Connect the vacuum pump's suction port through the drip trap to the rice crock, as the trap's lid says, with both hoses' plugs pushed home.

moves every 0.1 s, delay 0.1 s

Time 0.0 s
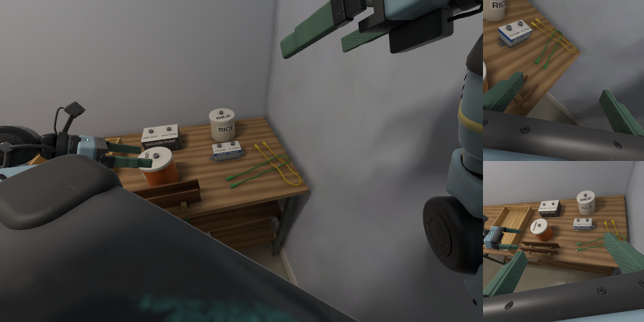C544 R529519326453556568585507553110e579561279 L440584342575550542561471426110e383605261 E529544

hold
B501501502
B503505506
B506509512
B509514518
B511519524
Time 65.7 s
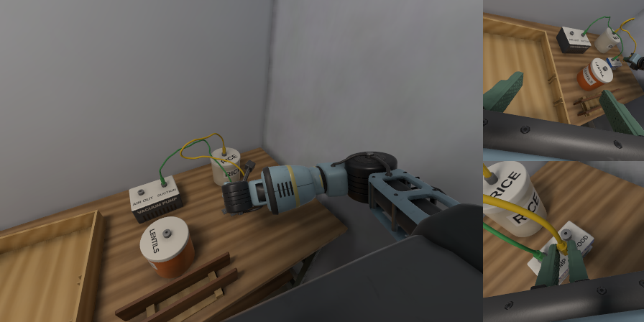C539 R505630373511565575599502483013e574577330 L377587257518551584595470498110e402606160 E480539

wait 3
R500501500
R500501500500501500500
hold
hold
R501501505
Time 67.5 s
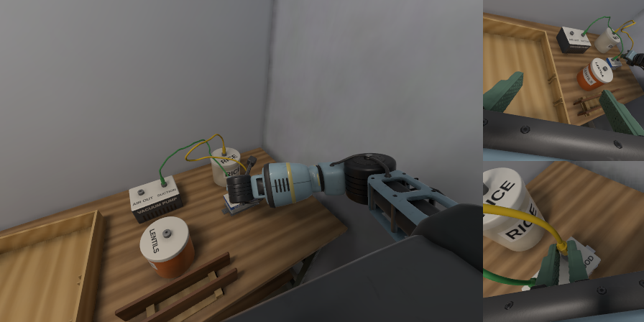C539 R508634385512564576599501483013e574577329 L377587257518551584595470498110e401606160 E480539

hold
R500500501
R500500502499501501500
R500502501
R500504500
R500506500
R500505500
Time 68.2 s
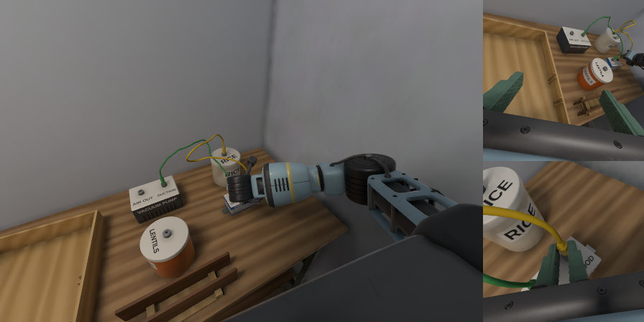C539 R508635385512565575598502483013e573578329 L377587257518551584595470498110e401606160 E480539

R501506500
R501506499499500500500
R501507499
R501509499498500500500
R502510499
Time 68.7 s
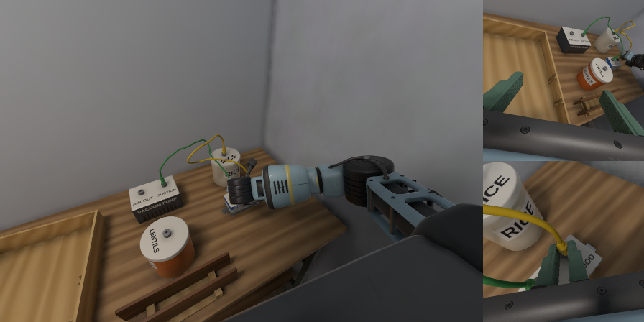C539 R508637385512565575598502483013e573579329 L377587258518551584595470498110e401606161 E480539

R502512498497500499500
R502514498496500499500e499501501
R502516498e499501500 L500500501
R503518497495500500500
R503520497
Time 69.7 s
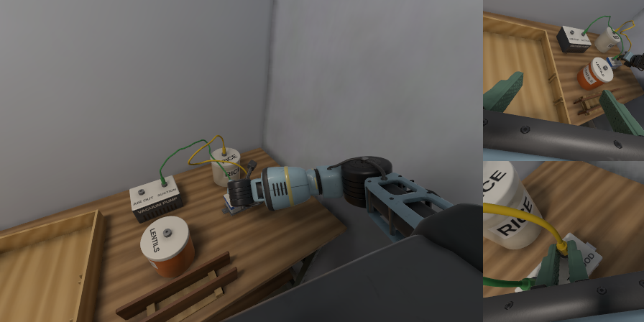C539 R508639386512564575599501483013e573579330 L377588258518552584595470498110e402606161 E480539

hold
hold
hold
R500499502
R500496502
hold
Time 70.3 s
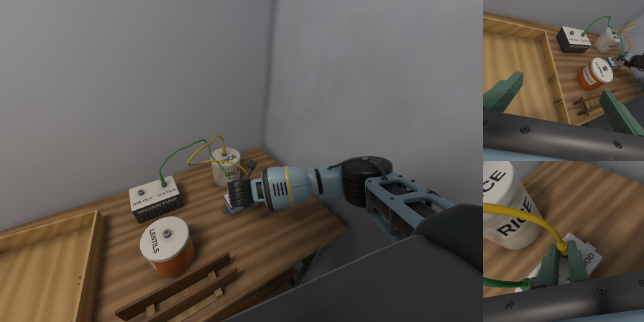C539 R508639385512565575599501483013e573579329 L377587257518551584595470498110e402606160 E480539

hold
hold
R500500500500500500500
hold
hold
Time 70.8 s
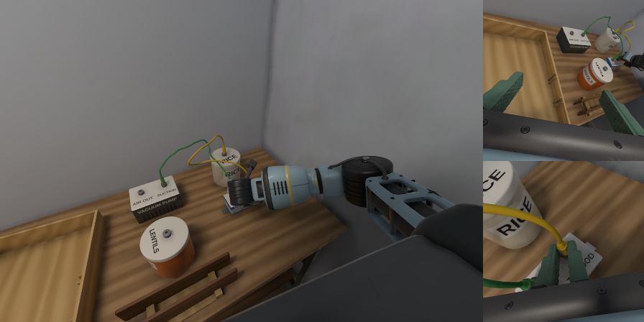C539 R508639385512566574599501483013e573579329 L377587257518551584595470498110e402606160 E480539

L500501500
L500499500
hold
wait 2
R500500500500500500517
hold
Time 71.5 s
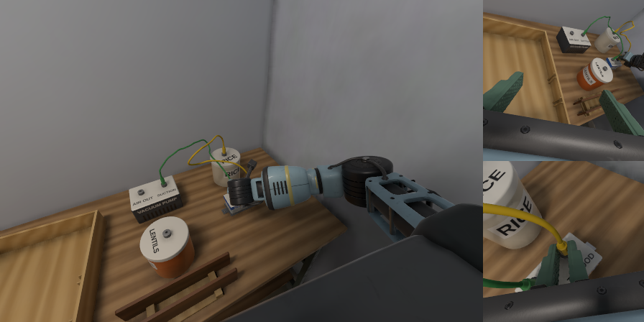C539 R508639385512566574599501483013e573579329 L377587257518551584595470498110e401606160 E480539

hold
hold
R500501499500500500504
R499496497501500500500
R499491494
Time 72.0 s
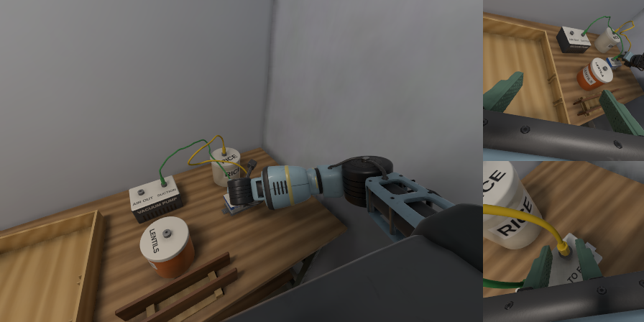C539 R508639385512566575599501483034e573579329 L377587257518551584595470498110e401606160 E480539

R498484486
R496477475500500500540
R495470469501500500540e501488504
R495467469501500499531e497475507
R496470472e493467509
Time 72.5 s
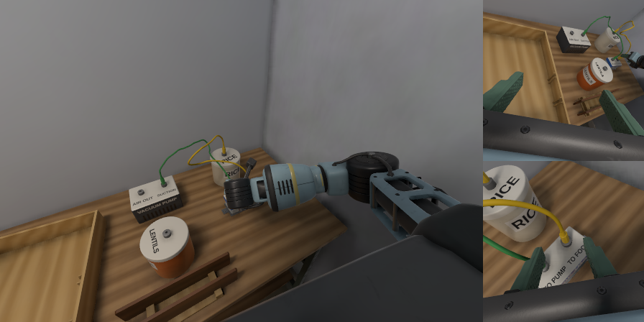C539 R506629375511565575599502483063e575575330 L377587257518551584595470498110e401606160 E480539

R497474477500500499500e491466508
R498484483e492474506
R499489490500500499500e493483503
R500494494e496491502
hold
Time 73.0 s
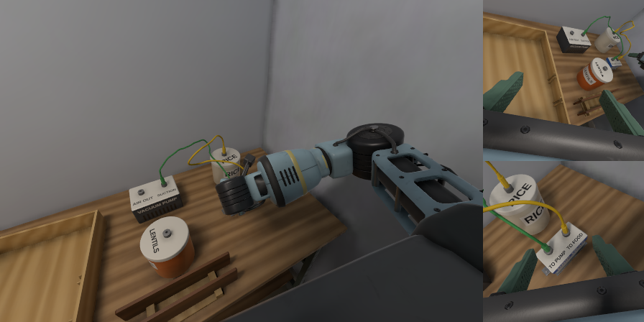C539 R504616364512564576599500484080e571560334 L377587258518551584595470498110e401606161 E480539

hold
R500500501
hold
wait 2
R500502500
hold
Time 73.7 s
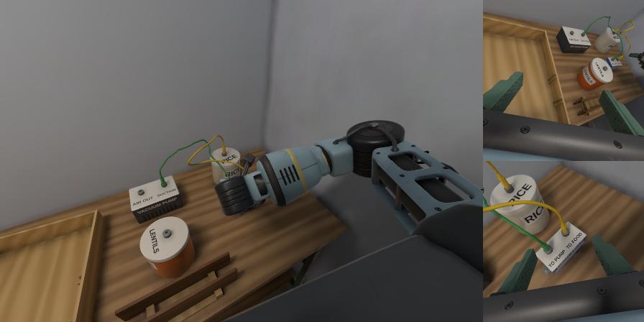C539 R504616363512564576599500484080e571560334 L377587257518551584595470498110e401606160 E480539

hold
hold
hold
hold
hold
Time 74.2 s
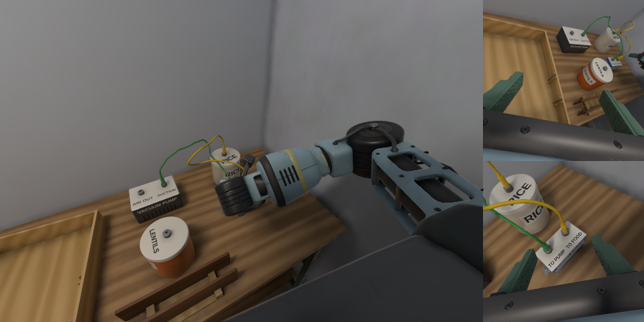C539 R504617363512564576599500484080e571560334 L377587257518551584595470498110e401606160 E480539

hold
hold
hold
hold
hold
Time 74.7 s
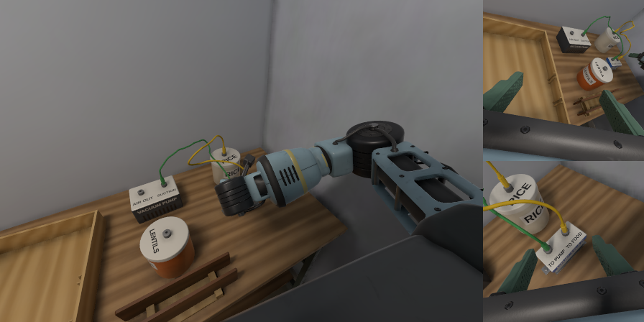C539 R504617363512564576599500484080e571560334 L377587257518551584595470498110e401606160 E480539

done
